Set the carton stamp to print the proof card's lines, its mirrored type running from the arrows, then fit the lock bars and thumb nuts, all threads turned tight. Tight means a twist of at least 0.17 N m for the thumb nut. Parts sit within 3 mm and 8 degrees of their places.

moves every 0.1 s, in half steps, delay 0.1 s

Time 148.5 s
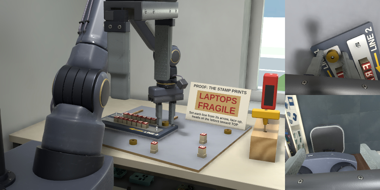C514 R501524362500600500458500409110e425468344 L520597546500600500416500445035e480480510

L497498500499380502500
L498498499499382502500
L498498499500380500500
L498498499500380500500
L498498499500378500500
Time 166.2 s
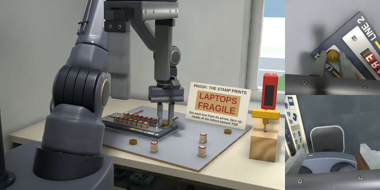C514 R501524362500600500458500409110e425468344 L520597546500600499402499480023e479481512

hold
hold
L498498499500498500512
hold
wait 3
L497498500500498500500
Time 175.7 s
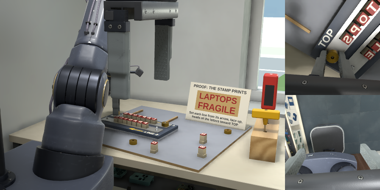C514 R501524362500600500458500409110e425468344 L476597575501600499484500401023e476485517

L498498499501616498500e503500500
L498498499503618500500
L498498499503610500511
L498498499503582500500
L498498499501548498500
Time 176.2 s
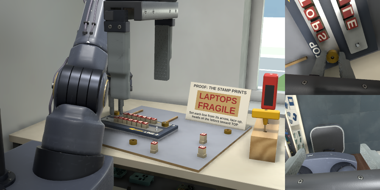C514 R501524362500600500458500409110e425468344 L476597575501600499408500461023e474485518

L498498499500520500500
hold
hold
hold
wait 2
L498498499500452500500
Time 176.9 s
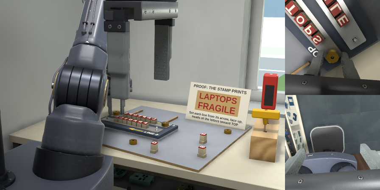C514 R501524362500600500458500409110e425468344 L476597575500600499403500474034e473485518

L498498499500402500500
L498498499500380500500
L498498499500380500500
L498498499500380500500
L498498499499378502500
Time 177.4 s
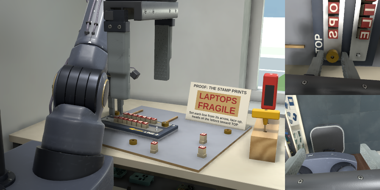C514 R501524362500600500458500409110e425468344 L476596575501600499448500414034e477485517

L498498499499378502500
L498500499499378502500
L498500499500380500500
L498498499500378500500
L498498499500378500500
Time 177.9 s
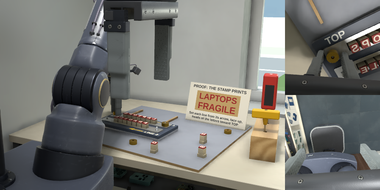C514 R501524362500600500458500409110e425468344 L476597575501600499552499415034e483486517

L498498499499378502500
L498498499499380502500
L498498499500380500500
L500498497500380500500
L497498497500378500500
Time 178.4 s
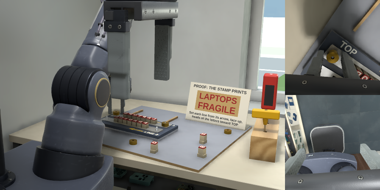C514 R501524362500600500458500409110e425468344 L476596575500600500600500506034e489488516

L498498499500378500500
L498500499500380500500
L498500499498376499500
L498498499500378500500
L497498497499380502500
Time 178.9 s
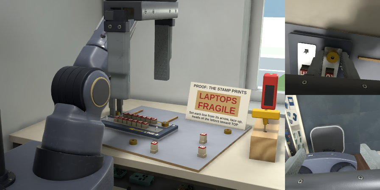C514 R501524362500600500458500409110e425468344 L476597575501600499540500592034e495491516

L500498497499378502500e520512498
L498498499500380500500
L498498499500378500500
L497498497500380500500
L498498499500386500478
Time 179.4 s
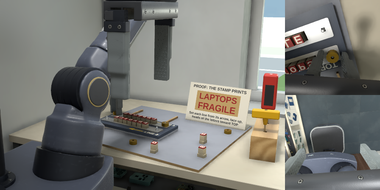C514 R501524362500600500458500409110e425468344 L476596575501600499437501578034e501494516

L498498499500414500500
L497498500500452500500
L498498499500480500500
hold
hold
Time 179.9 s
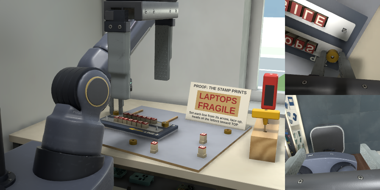C514 R501524362500600500458500409110e425468344 L476596575501600500403501525023e505497515

hold
hold
L497500497500548500500
L497500497500596500500
L497500497500620500500
L497500497500622500500
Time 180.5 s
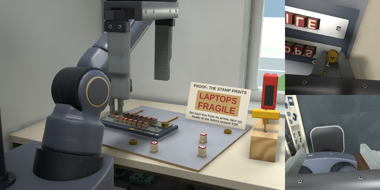C514 R501524362500600500458500409110e425468344 L476596575501600500416501554023e503496515

L497500497500620500500
L497500497501620498500
L497500497501620498500
L497500497501620498500
L497500497500622500500
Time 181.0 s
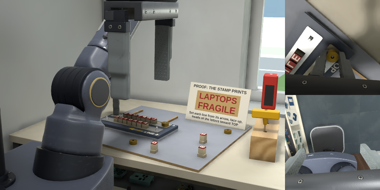C514 R501524362500600500458500409110e425468344 L476596575501600500509500600023e496491516

L497500497500620500500
L497500500501620498500
L497500500501620498500
L497500500501622498500
L498500499501622498500
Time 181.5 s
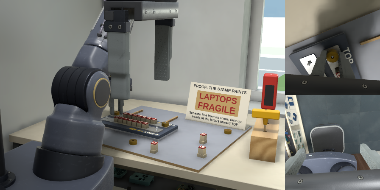C514 R501524362500600500458500409110e425468344 L476596575501600499592500539023e490489516

L498500499501622498500
L498500499501620498500
L498500499501622498500
L498500499501622498500
L498500499500622497500
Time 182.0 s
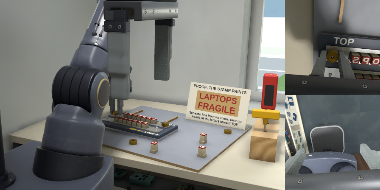C514 R501524362500600500458500409110e425468344 L476596575500600499578500437023e484487517

L498500499500620497500
L498500499501622498500
L498500499501620498500
L498500499501618498500
L498500499501618498500
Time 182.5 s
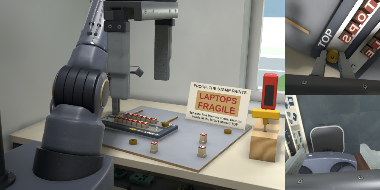C514 R501524362500600500458500409110e425468344 L476597575500600499479500402023e479486517

L498500499501622498500
L498500499501616498512
L498500499501584498500
L498500499501550498500
L498500499501520498500
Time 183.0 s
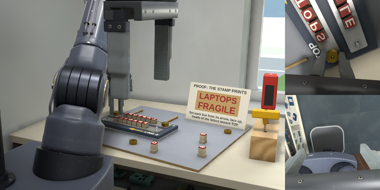C514 R501524362500600500458500409110e425468344 L476597575500600499407500463023e475485518

L498498499
L498496499500500500500
hold
hold
hold
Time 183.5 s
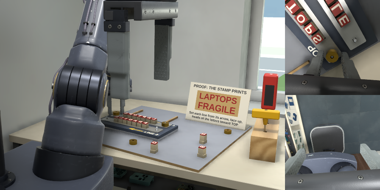C514 R501524362500600500458500409110e425468344 L476597575500600499404500471035e474485518

L498500499500452500500
L498500499500404500500
L500498497500380500500
L500498497500378500500
L498498499500378500500
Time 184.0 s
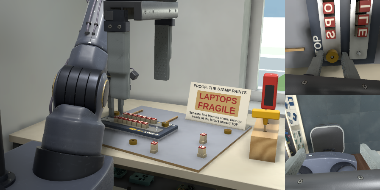C514 R501524362500600500458500409110e425468344 L476597575501600500442500419035e477485517

L498498499499380502500
L498498499497378500500
L498498499500376500500
L498498499500380500500e513502500
L498498499499380502500
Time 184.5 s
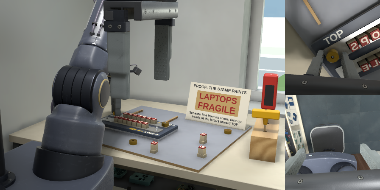C514 R501524362500600500458500409110e425468344 L476597575501600500545499411035e482486517

L497498500499378502500
L498500499500378500500
L500498497500378500500
L500498497500380500500
L498498499499378502500
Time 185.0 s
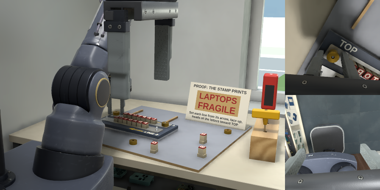C514 R501524362500600500458500409110e425468344 L476597575501600500600499498035e487488517

L498500499498380499500
L498498499500380500500
L498498499500380500500
L498498499499378502500
L498498499499380502500
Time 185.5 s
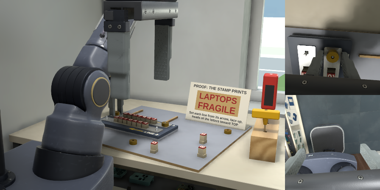C514 R501524362500600500458500409110e425468344 L476597575501600499547500588035e494490516

L498498499500380500500
L498500499500378500500
L498500499500378500500
L498498499500380500500
L497498497500378500500
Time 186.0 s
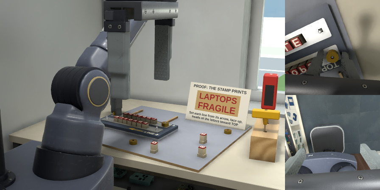C514 R501524362500600500458500409110e425468344 L476597575501600499444501583035e500494516

L497498497499386502478
L498498499499416502500
L500498500500452500500
L498498499500480500500
L498498499500494500500
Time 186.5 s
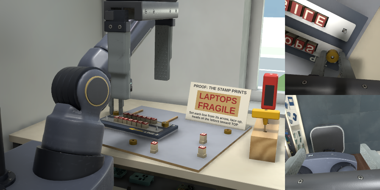C514 R501524362500600500458500409110e425468344 L476597575501600499403501524023e506498516

hold
hold
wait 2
L498500499501548498500
L498500499501598498500
L498500499501620498500
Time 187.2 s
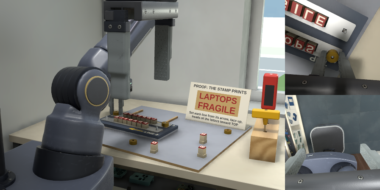C514 R501524362500600500458500409110e425468344 L476597575500600499406501534023e506498516

L497500497501620498500
L498500499501622498500
L498500499501622498500
L498500499500620500500
L498500499501622498500
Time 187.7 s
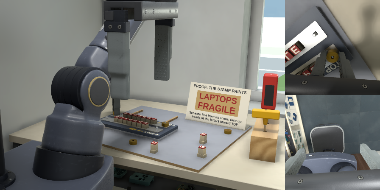C514 R501524362500600500458500409110e425468344 L476597575501600500485501599023e498493516

L498500499501620498500
L498500499501622498500
L498500499501622498500
L498500499501618498500
L498500499501618498500
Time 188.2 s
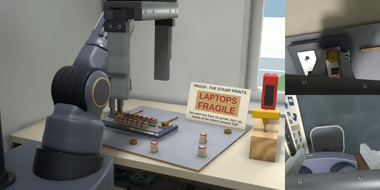C514 R501524362500600500458500409110e425468344 L476597575500600499581500559023e492489516

L498500499501620498500
L498500499501620498500
L498500499500620497500
L498500499500620497500
L498500499501620498500
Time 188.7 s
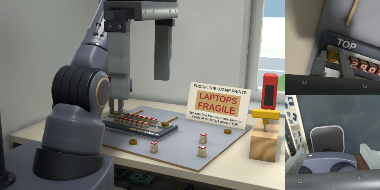C514 R501524362500600500458500409110e425468344 L476597575500600500590500457023e486487517

L498500499501622498500
L498500499501620498500
L498500499501620498500
L498500499500622500500
L498500499501624498500
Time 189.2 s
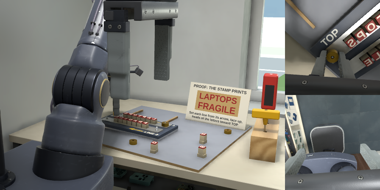C514 R501524362500600500458500409110e425468344 L476597575501600499505499400023e481486517

L498500499501622498500
L498500499501618498500
L498500499501614498512
L498498499501584498500
L498498499501548498500
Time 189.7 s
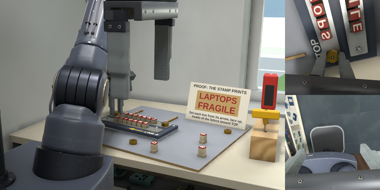C514 R501524362500600500458500409110e425468344 L476597575500600499414500449023e475485518

L498498499501520498500
L498498499501506498500
hold
hold
hold
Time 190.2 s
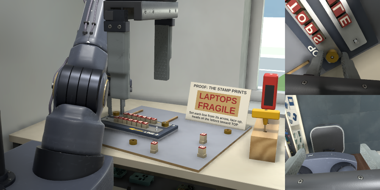C514 R501524362500600500458500409110e425468344 L476597575501600499405500469035e474485518

hold
L498498499500452500500
L498500499500404500500
L500500497500382500500e514502499
L498498499499380502500
L497496500499380502500
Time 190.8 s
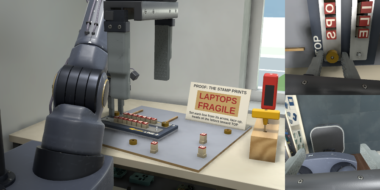C514 R501524362500600500458500409110e425468344 L476597575501600500442500418035e477485518

L500498500500380500500
L500500497500384500500
L500500497500380500500
L498498499497380500500
L498498499497380500500
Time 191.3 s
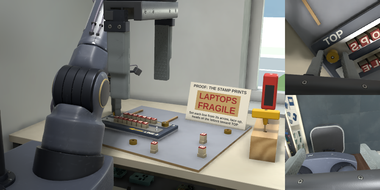C514 R501524362500600500458500409110e425468344 L476597575501600500545500411035e482486517

L498498499500382500500
L500498497500380500500
L497498497499382502500
L498500499499382502500
L498500499500380500500
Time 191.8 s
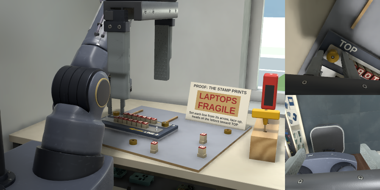C514 R501524362500600500458500409110e425468344 L476597575500600499600500496035e487488517

L498498499500382500500
L498498499500384500500
L498498499500382500500
L497498497499380502500
L498498499499380502500
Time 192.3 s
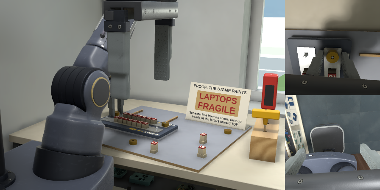C514 R501524362500600500458500409110e425468344 L476597575501600500551500586035e494490516

L498498499500382500500e518510500
L498500499500380500500
L498498499500378500500
L498498499500386500478
L498498499500418500500
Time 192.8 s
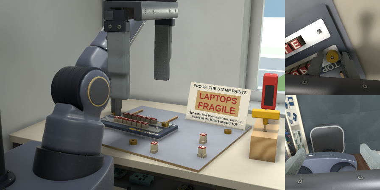C514 R501524362500600500458500409110e425468344 L476597575501600499450501586035e500494516

L498498499500452500500
L498498499500480500500
hold
hold
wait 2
L498498499500550500500
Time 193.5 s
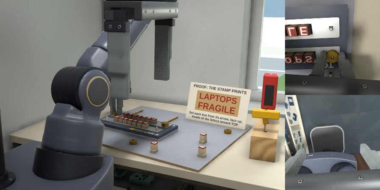C514 R501524362500600500458500409110e425468344 L476597575501600499425501566023e503495516

L498500499501598498500
L498500499501620498500
L498500499501622498500
L498500499501624498500
L498500499501624498500
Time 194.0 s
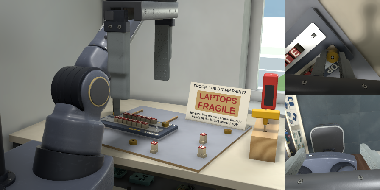C514 R501524362500600500458500409110e425468344 L476597575501600499492501600023e497492516

L498500499501620498500
L498500499501624498500
L498500499501622498500
L498500499501624498500
L498498499501624498500
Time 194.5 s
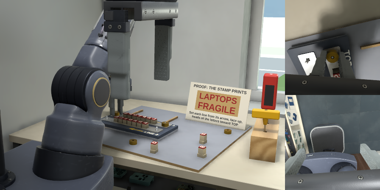C514 R501524362500600500458500409110e425468344 L476597575500600499585500552023e491489517

L498498499501624498500
L498498499501620498500
L498498499500620497500
L498498499500620497500
L498498499500624497500
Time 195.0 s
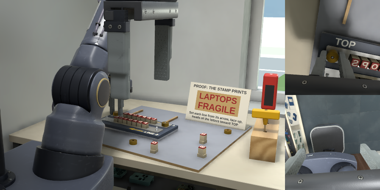C514 R501524362500600500458500409110e425468344 L476597575500600499585500447023e485487517

L498498499501622498500
L498498499501620498500
L498498499501624498500
L498498499501624498500
L498498499501622498500
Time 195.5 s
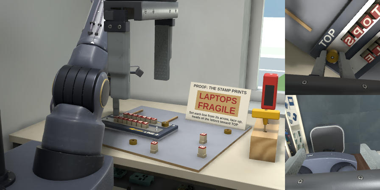C514 R501524362500600500458500409110e425468344 L476597575501600499491499400023e480486517

L498498499501624498500
L498498499501624498500
L498498499501618498512
L498498499501586498500
L498498499501548498500
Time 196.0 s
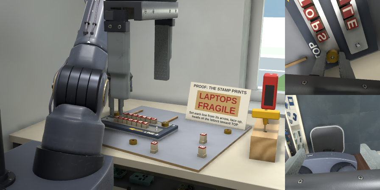C514 R501524362500600500458500409110e425468344 L476597575500600499407500462023e475485518

L498498499501520498500
hold
hold
hold
hold
L498500499500452500500
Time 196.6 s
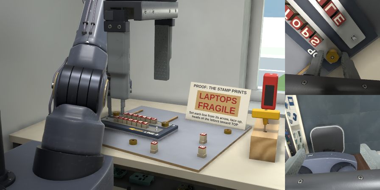C514 R501524362500600500458500409110e425468344 L476597575500600499401500483035e473485518

L498500499500406500500
L498498499500384500500
L498498499500384500500
L498498499499382502500
L500498497499382502500e514504499
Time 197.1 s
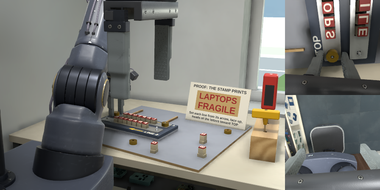C514 R501524362500600500458500409110e425468344 L476597575501600500440500420035e477486518

L498498499500382500500
L498498499500380500500
L498498499498382499500
L500498497497382500500
L498498499499380502500
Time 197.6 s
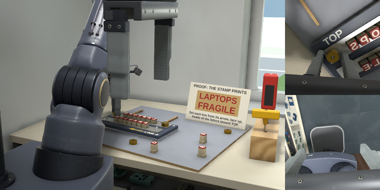C514 R501524362500600500458500409110e425468344 L476597575501600500540499409035e482487517

L498498499499382502500
L498500499500380500500
L498500499500382500500
L498500499499382502500
L497498497499382502500
